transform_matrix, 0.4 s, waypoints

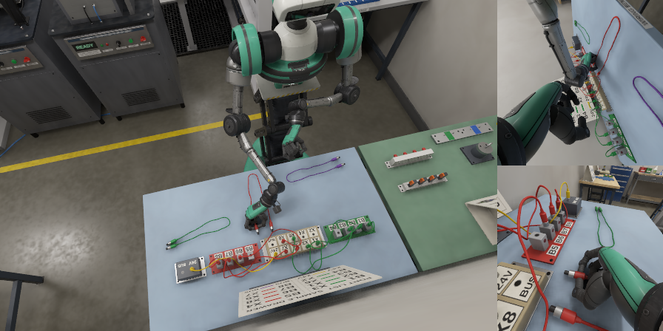R 589 -313 846, 50 -4 -86, -10 -100 -1, 1, tips 18 34 106, 22 58 108, 6 44 65, -10 40 58, -21 40 53. L 382 -69 1024, 82 30 -50, -34 94 0, 15, tips 17 -26 106, 17 -68 108, 6 -43 74, -10 -40 66, -21 -39 59. Base. Camera 890 -386 2021, -46 9 -88, 24 97 -3
right matrix: 0.860 -0.095 0.501 0.589 -0.085 -0.995 -0.043 -0.313 0.503 -0.006 -0.864 0.846; gripper: 0.001; thumb: 0.018 0.034 0.106; index: 0.022 0.058 0.108; middle: 0.006 0.044 0.065; ring: -0.010 0.040 0.058; little: -0.021 0.040 0.053
left matrix: -0.466 -0.343 0.816 0.382 -0.168 0.939 0.299 -0.069 -0.869 0.002 -0.495 1.024; gripper: 0.015; thumb: 0.017 -0.026 0.106; index: 0.017 -0.068 0.108; middle: 0.006 -0.043 0.074; ring: -0.010 -0.040 0.066; little: -0.021 -0.039 0.059
base: 0.000 0.000 0.000

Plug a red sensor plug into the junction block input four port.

right matrix: 0.861 -0.096 0.499 0.589 -0.085 -0.995 -0.044 -0.313 0.501 -0.005 -0.866 0.857; gripper: 0.000; thumb: 0.019 0.045 0.101; index: 0.020 0.046 0.102; middle: 0.006 0.045 0.063; ring: -0.010 0.041 0.056; little: -0.021 0.041 0.052
left matrix: -0.466 -0.343 0.816 0.383 -0.168 0.939 0.299 -0.070 -0.869 0.002 -0.495 1.024; thumb: 0.017 -0.025 0.106; ring: -0.010 -0.041 0.065
